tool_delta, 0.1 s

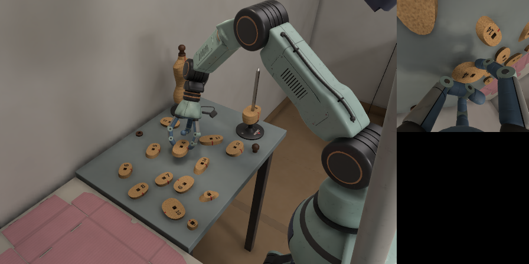R -45 710 853, -17 87 -47, -27 -49 -83, 49, tips 0 28 102, 31 16 148, -31 16 148. Base. Camera 1576, 1 61 79, 100 -1 0

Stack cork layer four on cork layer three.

R516497443501499503485t500500500i493498499m507499499 B500500500
